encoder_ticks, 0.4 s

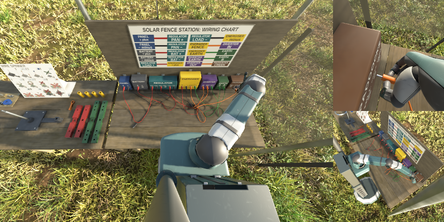R joints 41 80 49 31 75, 629 -452 59, 48 35 -80, -21 -85 -49, 2, tips 18 35 106, 19 58 107, 7 46 61. Torso joints 786. Base. Head 0 64. Camera 2 173 896, 44 0 -90, 0 -100 0
2518,2958,2606,2397,2901,2,18,35,106,19,58,107,7,46,61,786,0,0,2048,2049,2775

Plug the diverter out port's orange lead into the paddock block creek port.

2515,2976,2568,2420,2902,0,19,47,100,20,46,100,7,46,62,786,0,0,2048,2049,2775
